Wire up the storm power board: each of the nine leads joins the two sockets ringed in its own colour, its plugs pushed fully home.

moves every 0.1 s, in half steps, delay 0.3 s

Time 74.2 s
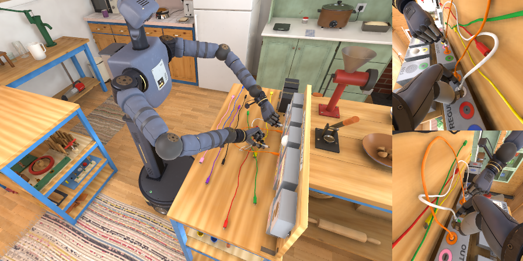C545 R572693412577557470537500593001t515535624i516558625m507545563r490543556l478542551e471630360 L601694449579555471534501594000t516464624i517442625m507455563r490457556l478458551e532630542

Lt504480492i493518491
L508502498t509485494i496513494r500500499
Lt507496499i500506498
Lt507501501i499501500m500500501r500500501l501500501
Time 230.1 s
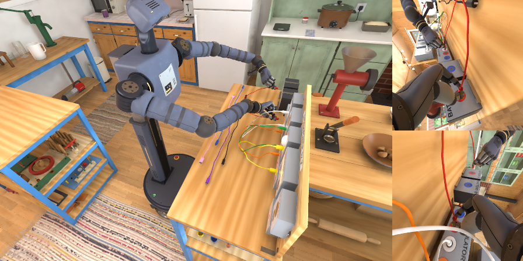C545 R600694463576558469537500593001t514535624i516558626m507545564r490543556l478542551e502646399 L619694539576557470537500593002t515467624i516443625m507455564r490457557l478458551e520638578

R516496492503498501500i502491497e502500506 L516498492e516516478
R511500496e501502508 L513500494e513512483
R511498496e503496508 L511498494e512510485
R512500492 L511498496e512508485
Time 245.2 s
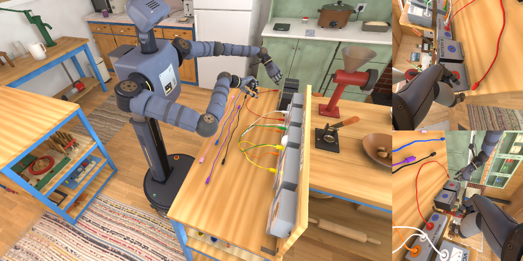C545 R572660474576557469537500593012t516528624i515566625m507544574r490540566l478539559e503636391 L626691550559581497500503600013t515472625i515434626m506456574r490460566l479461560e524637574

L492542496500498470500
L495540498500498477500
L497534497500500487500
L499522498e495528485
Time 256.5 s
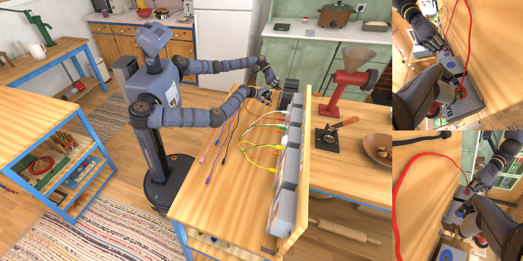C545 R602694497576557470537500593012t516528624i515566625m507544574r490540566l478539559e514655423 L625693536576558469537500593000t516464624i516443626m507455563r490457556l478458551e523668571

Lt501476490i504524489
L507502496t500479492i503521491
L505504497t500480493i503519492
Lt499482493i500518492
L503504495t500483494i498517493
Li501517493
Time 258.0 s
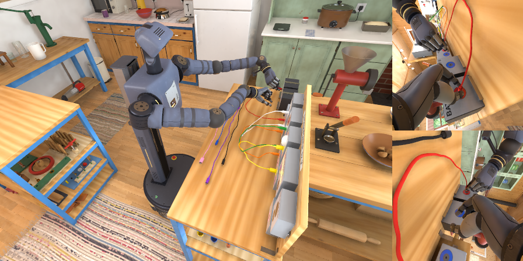C545 R602694497576557470537500593012t516528624i515566625m507544574r490540566l478539559e514655423 L625694536576558470537500593003t514466625i516442626m507455563r490457556l478458551e523668571

Lt501504500m500501504r500503504l500501503
Lt501502500m500501508r500502506l500502505
Ll500501503
Lm500500503
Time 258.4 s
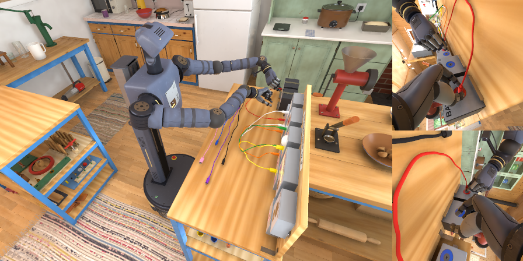C545 R602694497576558470537500593012t516528624i515566625m507544574r490540566l478539559e514655423 L626694535576558469537500593009t514470625i515437626m507456564r490458557l478459552e524668570

Lm499500502r500500502l501500502
L498500500m499500502r500500502
L496500501500500498500r500500502
L495502503499500494500m500500502r500500502l500500502
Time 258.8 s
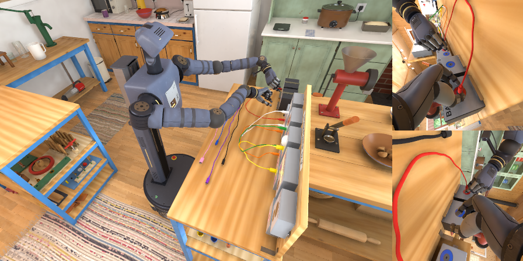C545 R602694497576558470537500593012t516528624i515566625m507544574r490540566l478539559e514655423 L626694536576558469537500593013t515472625i515433626m507457571r490460563l478460556e523668570

L493502504498500492500i500501499
L491502504496500493500
hold
hold
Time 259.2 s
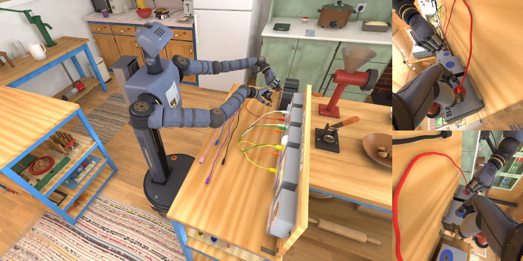C545 R602694497576558470537500593012t516528624i515566625m507544574r490540566l478539559e514655423 L625694536577556469537500593012t515472625i515433626m506457573r490460565l479460559e522669571

L500500498
hold
Lt500495500i500503500
Lt500494500
L498500498500498500500i500504500
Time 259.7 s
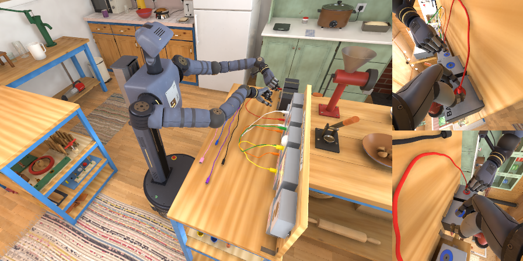C545 R602694497576558470537500593012t516528624i515566625m507544574r490540566l478539559e514655423 L624694537579553469537500593012t515472625i515434625m506457574r490460566l478460560e520670573

Lt500495500i500504500
Lt500495500i500504500
Lt500495499i500504500
Lt500500499
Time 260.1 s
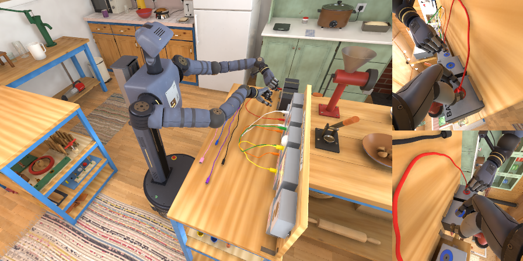C545 R602694497576558470537500593012t516528624i515566625m507544574r490540566l478539559e514655423 L624694536579553469537500593006t515467625i516437625m506457574r490460566l478460560e520670573

Lt501493498i501506498
Lt501486496i502512496m500500497r500500497l501500498
Lt502481494i503515494
Lm500500497r500500497l501500497
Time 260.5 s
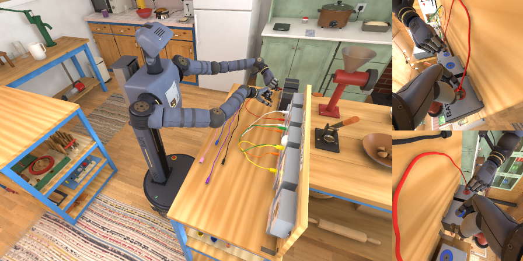C545 R602694497576558470537500593012t516528624i515566625m507544574r490540566l478539559e514655423 L624695536579553469536500593002t515466624i516440626m506457574r490460566l478460560e520670573

Li503516494m500500497r500500497
L500500498i502516494m500500497r500500497l500500498
Lm500500497r500500497l500500498
hold
Lm500500497r500499497l500499498
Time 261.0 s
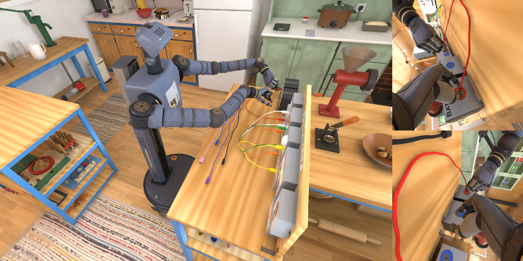C545 R602694497576558470537500593012t516528624i515566625m507544574r490540566l478539559e514655423 L624694536579553469536500593000t515463624i517441625m506457570r490460562l479460556e520670573

L500500498
Lm500500497r500499498l500499498
hold
Lm500499498r500499498l500499498
hold
L502498498503502503500t503473488i505524489r499498499
L504496499504506509500t504465483i506532483
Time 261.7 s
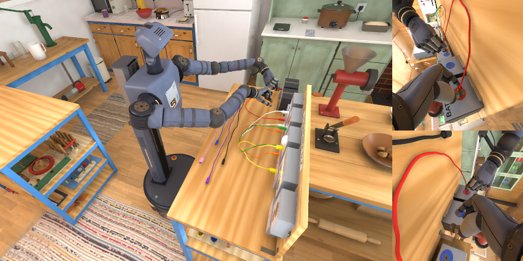C545 R602694497576558470537500593012t516528624i515566625m507544574r490540566l478539559e514655423 L624695536579553469536500593000t515464624i516441625m506456564r490459557l478459552e520671573

L506494499505508513500t505465482i507532482
L508494498505508515500t504466482i507533482
L508494498505506511500
L505496497503504505500
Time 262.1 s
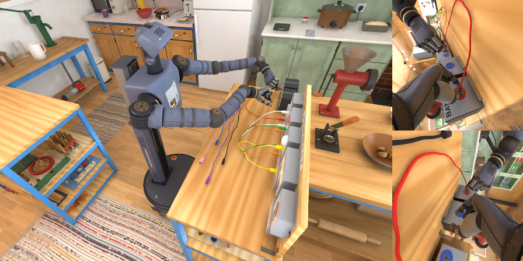C545 R602694497576557470537500593012t516528624i515566625m507544574r490540566l478539559e514655423 L624694536576557468539500592000t515462624i516441625m506455563r490457556l478458551e522669572

hold
hold
L510502498500510500500
L516502496500520498500
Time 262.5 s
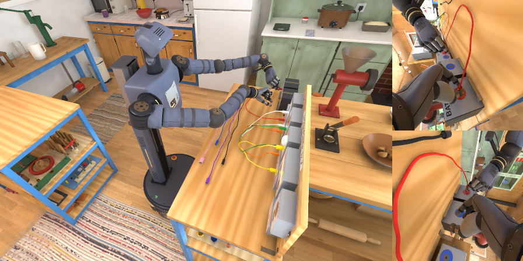C545 R602694497576557470537500593012t516528624i515566625m507544574r490540566l478539559e514655423 L625693537570563467542500591000t516462624i516441625m506455563r490457556l478458551e526665568

L517500492500516498500
L518500488
Lt501468484m500499499
R503502497500502500500 L514502489t502467483
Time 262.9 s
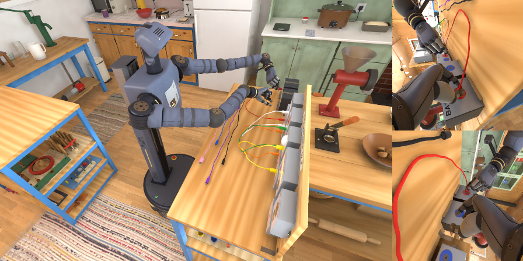C545 R602693498576557470537500593012t516528624i515566625m507544574r490540566l478539559e514655423 L625694537567563461550500587000t517462624i516441625m506455563r490457556l478458551e531662564

L514504489500500498500
hold
hold
L514502491500500500500
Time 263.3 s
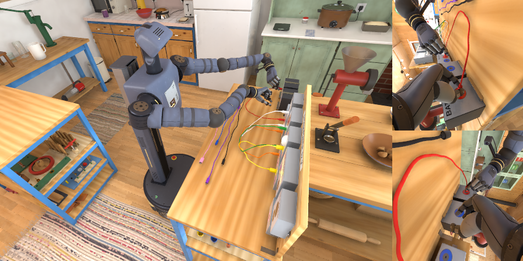C545 R602693497576557469538500593012t516528624i515566625m507544574r490540566l478539559e514656423 L626693537567563460551500586000t519461624i516441625m506455562r490457556l478458551e533660561

L518502496501502504500
L517498494504504507500
L512498491503504505500
L510498490
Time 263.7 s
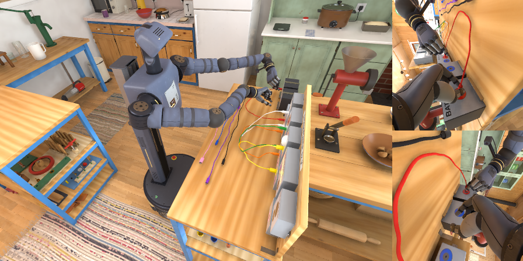C545 R602693497576557469538500593012t516528624i515566625m507544574r490540566l478539559e514656423 L626694537566563459552500585000t520461624i516441625m506454562r490457556l478458551e534659560

L510502491500500500500
L510502491
hold
hold
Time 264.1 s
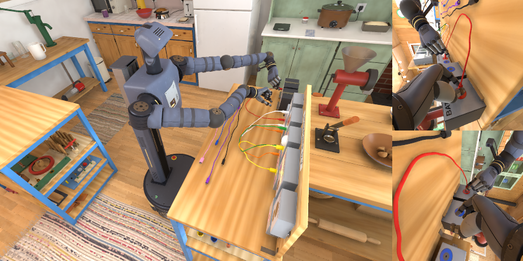C545 R602693497576557469538500593012t516528624i515566625m507544574r490540566l478539559e514656423 L626693536562566459555501584000t521460624i516440625m506455562r490457556l478458551e539652553

Le509488486
L506502492500502498500e511478477
hold
hold
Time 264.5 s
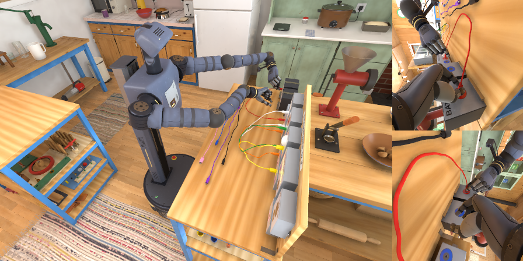C545 R602693497576557469538500593012t516528624i515566625m507544574r490540566l478539559e514656423 L626693536562567459555501584000t521460624i516440625m506455562r490457556l478458551e540650552

hold
hold
L504502491
Le500506500
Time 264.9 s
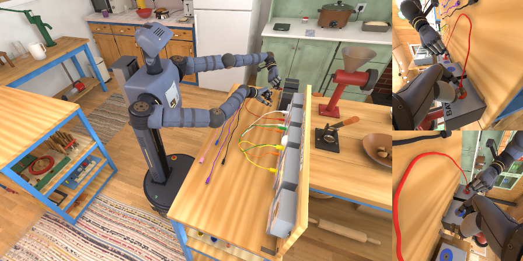C545 R602693497576557469538500593012t516528624i515566625m507544574r490540566l478539559e514656423 L626693536562566458556501583000t522460624i516440625m506455562r490457556l478458551e541648549

hold
L505502493
hold
hold
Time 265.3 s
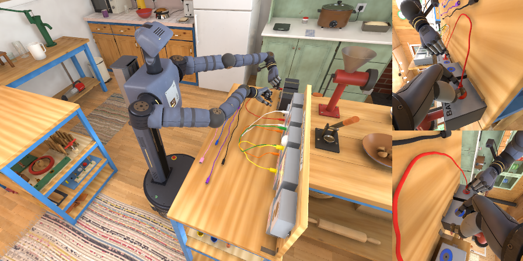C545 R602693497576557469538500593012t516528624i515566625m507544574r490540566l478539559e514655423 L626693536562566458556501583000t522460624i516441625m506455562r490457556l478458551e541647549

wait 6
Lt497468483
hold
hold
Lt496473487i506529486
L505500495t495477490i505525489
Lt494480492i504522491
Lt494482493i504520492
Lt494483493i503519493
Lt494484494i502517494
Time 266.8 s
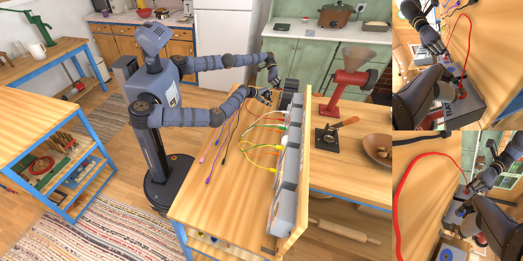C545 R602693497576557469538500593012t516528624i515566625m507544574r490540566l478539559e514655423 L626693536562566458556501583000t522461624i516440625m506455562r490457556l478458551e541648550

Lt495487495i502514495
Lt498495498i501506498
Lt500501500i501500500
Lt501502500i501499500
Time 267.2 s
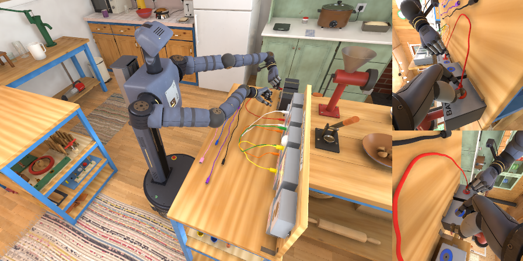C545 R602693497576557469538500593012t516528624i515566625m507544574r490540566l478539559e514655423 L626693536562566458556501583000t520461624i515440625m506455562r490457556l478458551e541648550

Lt500503500i501497500
L501500496500502500500t499503500i500496500
Lt496508500i499495500m500501504r500502503l501502502
Lt494508500i499498500m500501506r500503504l501503503
L500500500m500500506r500502506l500502505
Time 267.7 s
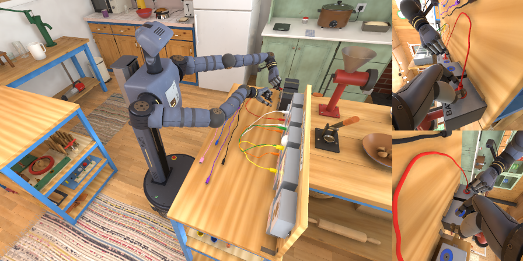C545 R602694497576557469538500593012t516528624i515566625m507544574r490540566l478539559e514655423 L627693535562566458556501583004t522465624i517438626m506455562r490457556l478458551e541648550

R500500500 Lt497502500m500500503
L500500500500500500500t499499500m500500502l501500502
Li499500500m500500502r500500502l501500502
L500500500m500500502r500500502
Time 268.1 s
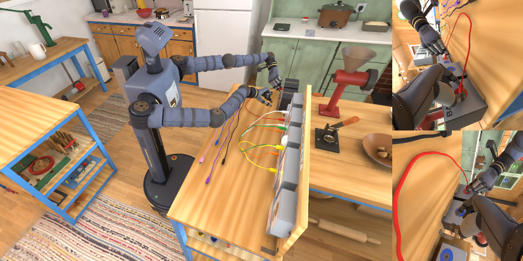C545 R602694497576557469538500593012t516528624i515566625m507544574r490540566l478539559e514655423 L627693535562566458556501583013t516473624i516434626m506456568r490460560l478461554e541648550

L504504501502496500500m500500502r500500502l500500502e483532524
L502504500500490498500m500500502r500500502l500500502e460568558
L494502499500484498500m500500502r500500502
L492496500499480496500m500500502
L495496497499486496500
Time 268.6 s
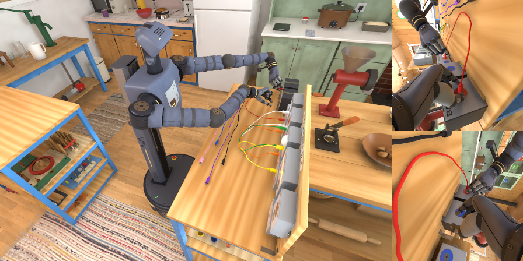C545 R602694497576557469538500593012t516528624i515566625m507544574r490540566l478539559e514656423 L628693535563566459555500584012t516472624i515434626m507456571r490460564l479461558e540650552

Lm500500501
Lm500501501
hold
L498500500
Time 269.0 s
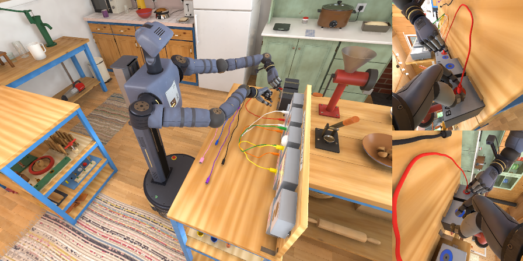C545 R602694497576557469538500593012t516528624i515566625m507544574r490540566l478539559e514655423 L627693536568565467545499590012t516472624i515434626m507456573r490460566l478461559e530663564

L496502501497496497500
L492502500496490493500
L488502501493486489500
L488502501493486489500
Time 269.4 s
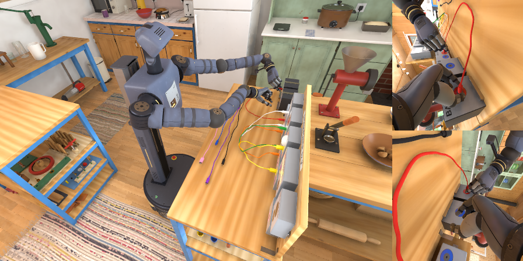C545 R602694497576557469538500593012t516528624i515566625m507544574r490540566l478539559e514656423 L627693535568565466544499590012t516472624i515434626m507457574r490460566l478461559e530663564

L492502502496490491500
L496498501
hold
hold
